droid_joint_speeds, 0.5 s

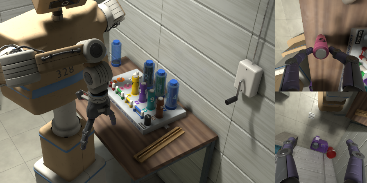R joints 124 21 -103 102 -84 31 79, 367 -180 505, 0 0 -100, 0 100 0, 126, tips 0 -74 146, 0 74 147. L joints -47 50 -95 87 59 -25 -47, -256 361 104, 0 0 -100, 30 96 0, 36, tips 0 26 147, 0 -26 147. Torso joints 699. Base. Camera 1010 -875 1410, -46 64 -61, 79 61 4

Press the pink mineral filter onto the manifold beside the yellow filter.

[0.00, 0.00, 0.00, 0.00, 0.00, 0.00, 0.00, 0.00, 0.000, 0.000, 0.000, 0.000, 0.000, 0.000, 0.00, -0.01, 0.01, -0.01, -0.01, 0.00, 0.01, 0.86, 0.000, -0.053, -0.023, 0.000, 0.072, -0.036, 0.000, 0.000, 0.000, 0.000]
